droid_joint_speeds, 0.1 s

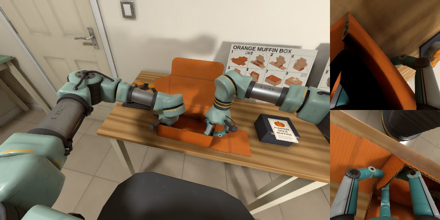R joints 90 23 -98 89 -113 104 125, 488 -94 35, -17 1 -98, 6 100 0, 1, tips 0 -11 132, 5 5 132, -5 4 131. L joints 86 25 -103 107 -160 106 140, 551 127 8, 46 21 -86, 1 97 24, 12, tips 0 22 135, 4 -2 124, -14 -8 132. Torso joints 283. Base. Head 14 44. Camera 100 18 523, 70 18 -69, 24 -97 0

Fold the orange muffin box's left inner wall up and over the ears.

[0.00, 0.00, 0.00, 0.00, 0.00, 0.00, 0.00, 1.00, 0.000, 0.000, 0.000, 0.000, 0.000, 0.000, 0.000, 0.000, 0.000, 0.00, 0.00, 0.00, 0.00, 0.00, 0.00, 0.00, 0.79, 0.000, -0.020, -0.015, 0.036, -0.020, 0.004, 0.000, 0.000, 0.000, 0.000, 0.000, 0.000, 0.00, 0.00, 0.00]
